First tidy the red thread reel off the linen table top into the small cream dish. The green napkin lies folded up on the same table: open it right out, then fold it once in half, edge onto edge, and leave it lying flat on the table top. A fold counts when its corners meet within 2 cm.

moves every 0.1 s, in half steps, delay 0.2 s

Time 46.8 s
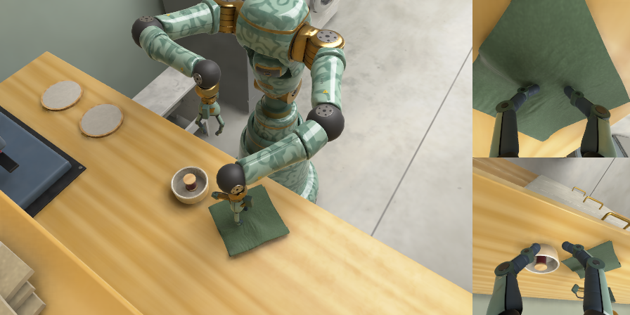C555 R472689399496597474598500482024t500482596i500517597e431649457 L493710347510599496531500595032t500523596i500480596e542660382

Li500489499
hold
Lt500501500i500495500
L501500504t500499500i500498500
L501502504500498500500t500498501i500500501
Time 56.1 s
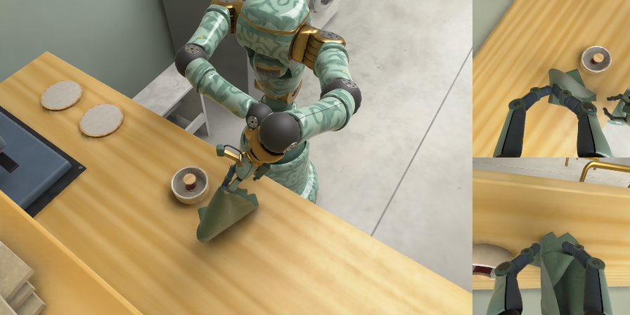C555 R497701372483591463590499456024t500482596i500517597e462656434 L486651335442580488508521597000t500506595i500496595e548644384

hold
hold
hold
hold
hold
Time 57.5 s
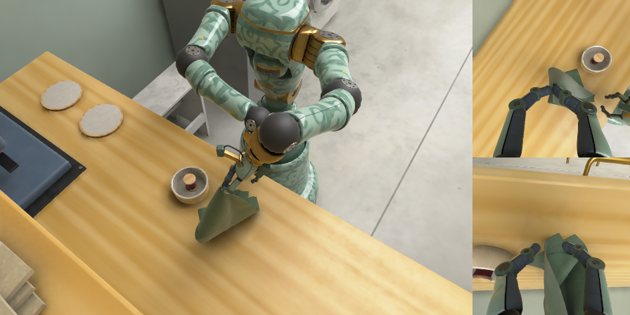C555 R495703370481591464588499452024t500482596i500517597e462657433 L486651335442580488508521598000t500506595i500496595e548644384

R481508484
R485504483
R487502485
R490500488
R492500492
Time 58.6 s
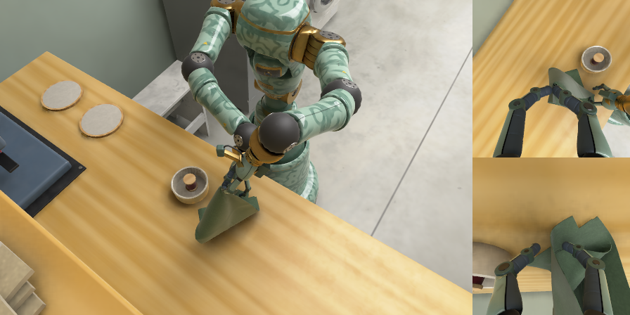C555 R488707363479591466584500446024t500482596i500517597e465661432 L486651335442580488508521598000t500506595i500496595e548644384

Rt500505500i500494500
Rt500505500i500494500
Rt500505500i500494500
Rt500505500i500494500
Rt500505500i500494500
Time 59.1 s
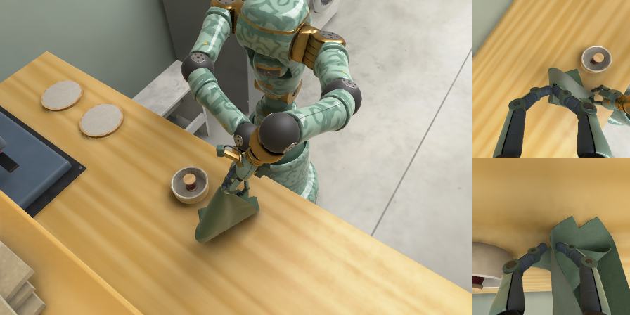C555 R488707363479591466584500446007t500491596i500509597e465661432 L486651335442580488508521598000t500506595i500496595e548644384

Rt500505500i500495500
Rt500504498i500493497
Rt500510495i500484492
Rt500515491i500477486
Rt500516491i500477485
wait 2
R501482504 L499494504
R501466504 L499490504
R499450504501496502500 L502486506498502501500
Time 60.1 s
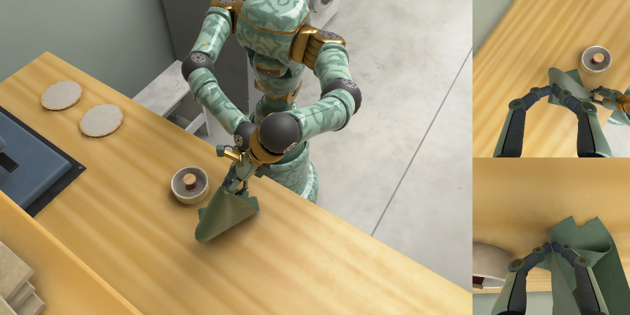C555 R488707363479591466584500446000t500495597i500505598e465661432 L486651335442580488508521598000t500506595i500496595e548644384

R497438503501488504500 L507484504495504497500
R496434501503468510500e499464504 L520482499489508491500e487494504
R496436501504446515500e498464507 L532482495481510483500e493486506
R496436501505434519500 L538484494478512479500e500482508
R496436501507432519500 L540484495478514479500e504484507
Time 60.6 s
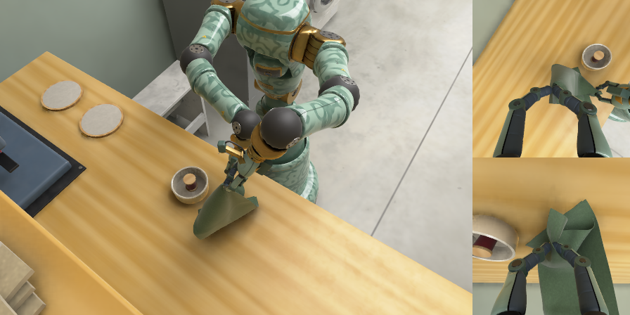C555 R488694363479591464590503457000t500495597i500505598e465654433 L488648334444581486512524596000t500506595i500496595e547642385

R494436500507434519500 L538484496478514481500
R494436500505434519500 L538484494478514481500
R494436500505432519500 L538484494478514479500
R494436500508432521500 L538484494478514479500
R496436499508432521500 L538484494478512479500
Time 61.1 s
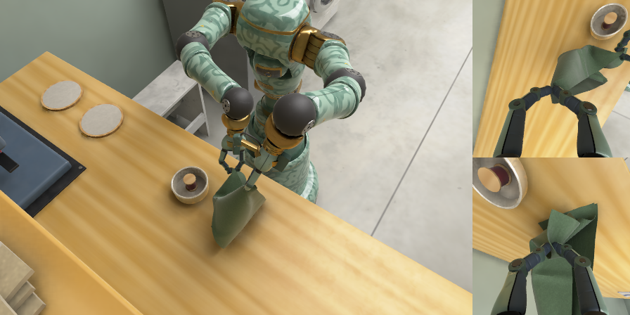C555 R487677361487590459596521517000t500495597i500505598e464646435 L499644331457587475529539587000t500506595i500496595e550638387

R496436501505434519500 L540484493476512482500
R494432500498438521500 L543482492475508486500
R494428500490444524500 L551476490475502492500
R494418502474458526500 L563472487471492502500
R494408500459468526500e474462526 L572466484468484513500
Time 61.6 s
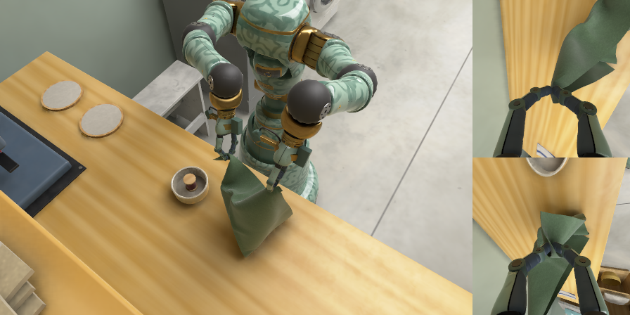C555 R486659360496591458564535569000t500495596i500505598e469640436 L510640328469586460546550573000t500506595i500496595e556636388

R492404500451472526500e465462531 L579464484466478518500
R492408500453474524500e468470528 L576464483466478518500
R492422500460478519500t500514492 L562470485473482516500i500516491
R494442500469484515500 L547476489480488512500
R496468501484492509500 L526486497489494505500
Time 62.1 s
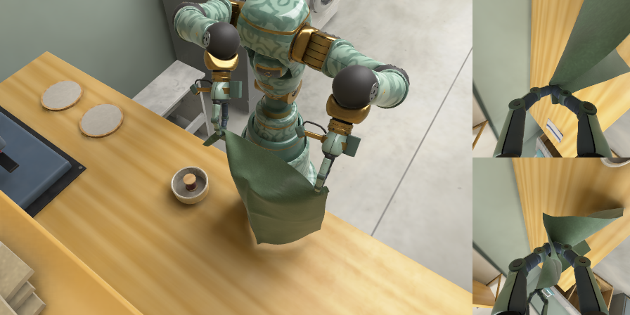C555 R484635358494569428529570565000t500496596i500505598e463631443 L529631322469568433530574561000t500506595i500496595e574640390

hold
hold
hold
hold
hold
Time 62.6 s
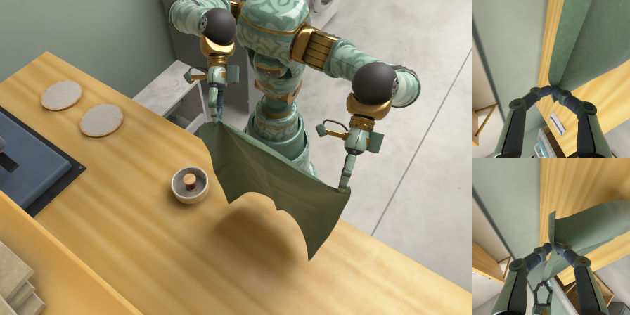C555 R484627357495558419519581556000t500496596i500505598e461629445 L536628320470559425523580555000t500506595i500496595e579642391

hold
R497500505
hold
hold
hold
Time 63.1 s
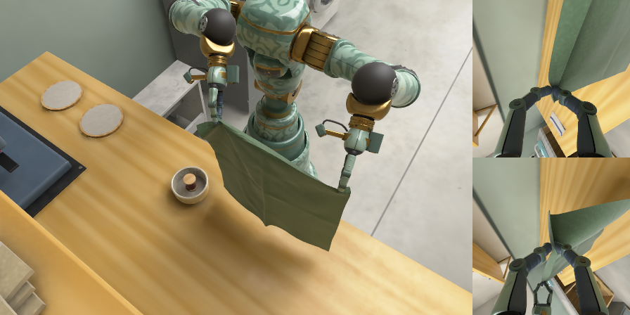C555 R483628357495558419519581556000t500496596i500505598e461629445 L536628320470560425523580555000t500506595i500496595e579642391

hold
hold
hold
hold
hold
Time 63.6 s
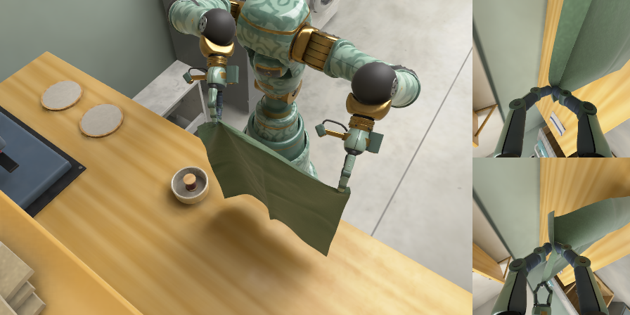C555 R483628357495558419519580556000t500496596i500505598e461629445 L536628320470560425523580555000t500506595i500496595e579642391

hold
hold
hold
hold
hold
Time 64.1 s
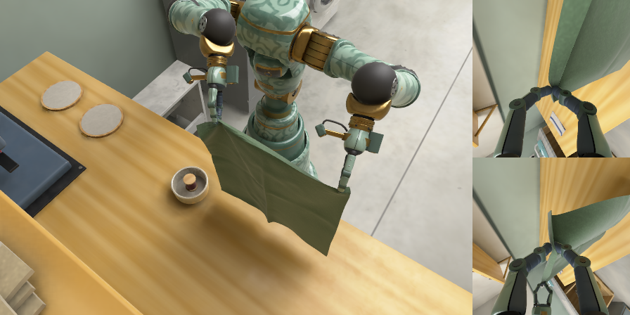C555 R483628357495558419519580556000t500496596i500505598e461629445 L536628320470560425523580555000t500506595i500496595e579642391

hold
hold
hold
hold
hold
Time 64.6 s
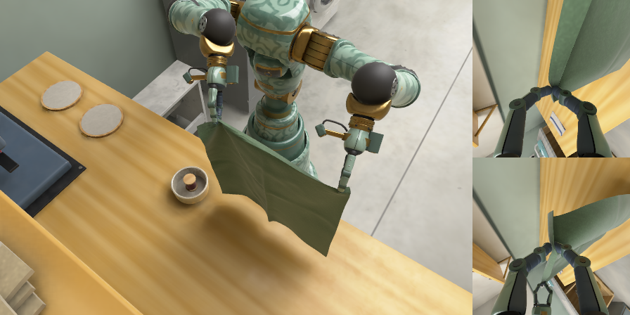C555 R483628357495558419519580556000t500496596i500505598e461629445 L536628320470560425523580555000t500506595i500496595e579642391

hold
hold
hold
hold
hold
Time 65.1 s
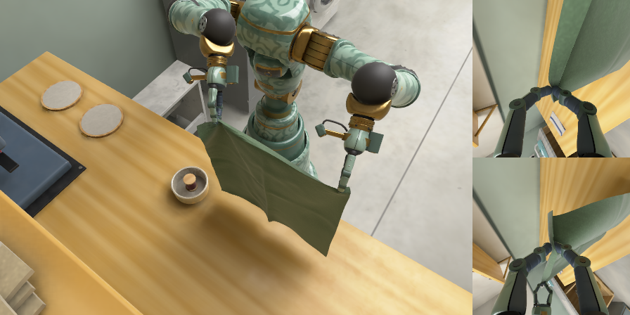C555 R483628357495558419519580556000t500496596i500505598e461629445 L536628320470560425523580555000t500506595i500496595e579642391

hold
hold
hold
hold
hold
R486500487485498504500 L483500482485498506500
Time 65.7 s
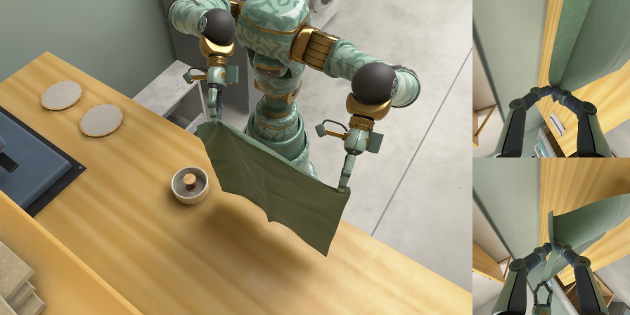C555 R483628357495558419519580556000t500496596i500505598e461629445 L536628320470560425523580555000t500506595i500496595e579642391

R468504465469496509500 L463502458470498512500e490510493
R449506444454494513500 L444506434455498517500
R437506430442494516500 L434506419443496520500
R434508425438494517500 L428508412440494523500
R436510426440494517500 L426508415442496522500
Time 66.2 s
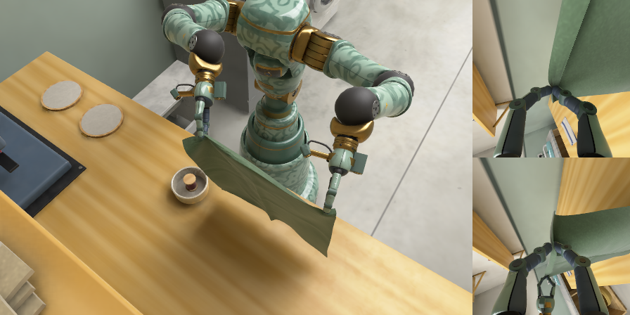C555 R475628347494534406511594534000t500496596i500505598e456633444 L527629309467536413513593533000t500506595i500496595e577644389

R447516438452494513500 L437514428453498517500
R461524457470496510500 L453522449472498510500
R485528490502500501500 L483528482508498498500
R508532521535502490500 L508534514539500485500
R521542540554504485500e486470516 L524540535558502478500
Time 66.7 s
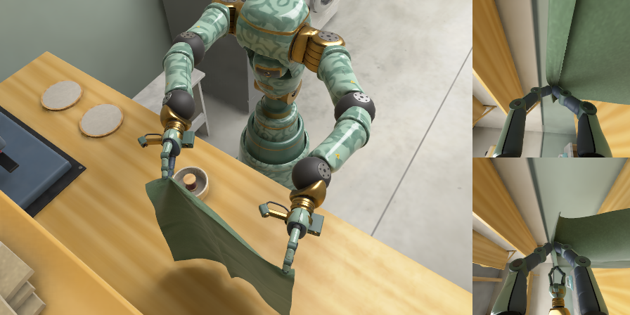C555 R461633329497495400499600495000t500497596i500505598e461648436 L511633288468497405499600497000t500506595i500496595e557652382

R532558547563504480500 L529556544568504475500
R538572554566508477500 L535570551571508472500
R545580558566512475500 L541578557569510471500
R548584561566516475500 L546582562565512472500
R551586563566516475500 L548586561563512472500
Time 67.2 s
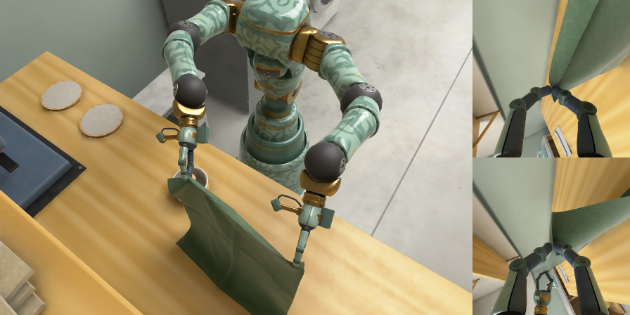C555 R469649339495547412516587546000t500497596i500505598e459642439 L518649298470555422521584551000t500506595i500496595e560647384

R551586563564516476500 L548588561562514470500
R547586564561516475500e526520482 L548586561560514471500
R547586564556516476500e519524484 L547584564553512475500
R547584566546514477500e496530493 L547584566540510479500
R548584568536514480500e481534497 L550586567530510481500
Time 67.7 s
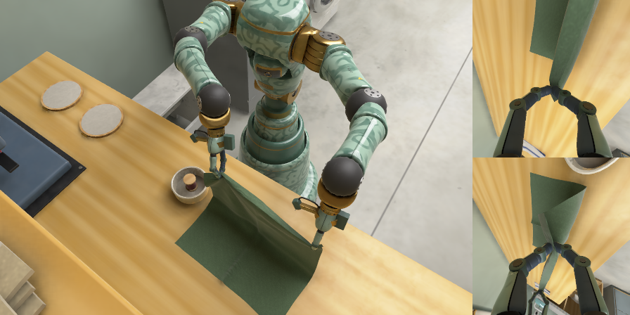C555 R482673356501589454542542581000t500497596i500505598e463644436 L531674314483594469545535582000t500505595i500496595e563650384

R546584568532514481500e479536498 L548584568526510482500t500489494
R544580562523512485500 L545578564525510485500
R539574558507506494500 L540570555526508489500
R532562549486502510500e484516502 L534556547528506494500e516514506
R525548539463496525500e488488508 L525540537529502498500
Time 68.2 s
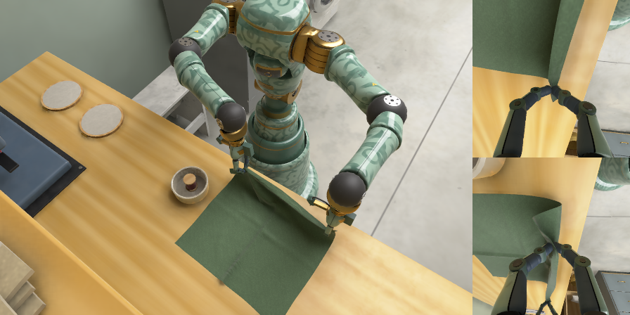C555 R495696373512597480556510582000t500497596i500505598e458652436 L544696331498600497557504582000t500505595i500496595e577659386

R521536531452490530500 L518528528527500501500
R516528527457490526500 L512520522521498500500
R511518518470494519500 L508512514515498500500
R505508509 L504504507
hold
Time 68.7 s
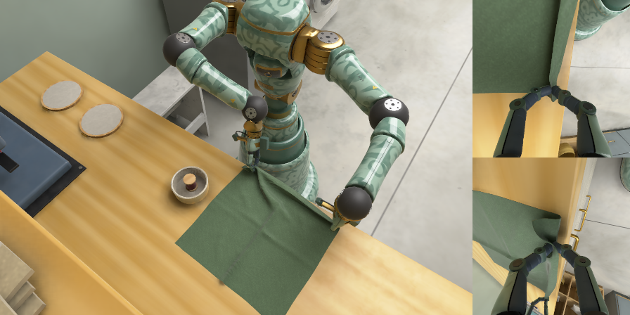C555 R501707381495587450545546576000t500497596i500505598e454650438 L550706339499598520557484580000t500505595i500496595e580663387

hold
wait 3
R501498502498500501500
hold
R499498502
hold
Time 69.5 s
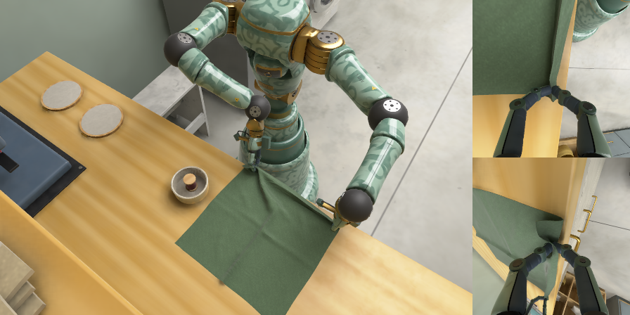C555 R501708381493585447544550574000t500497596i500505598e455650438 L550707339499598522557483580000t500505595i500496595e579663387

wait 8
R503496503499532504500 L499500504
R505494505496566509500 L502502506
R507494504495578512500
R504494505495574512500e573506478 L502500506
R502496506496546507500
